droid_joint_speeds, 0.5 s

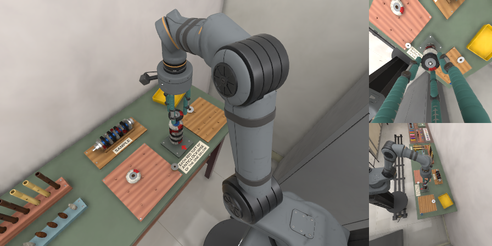R joints -11 30 18 92 -24 84 50, 548 -82 203, 0 0 -100, 100 -6 0, 52. Torso joints 761. Base. Camera 252 240 726, 37 -47 -80, -77 -64 2

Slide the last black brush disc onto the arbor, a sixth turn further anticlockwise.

[-0.05, 0.07, 0.08, 0.17, 0.11, -0.31, 0.09, 0.49, 0.000, 0.000, 0.000, 0.000]
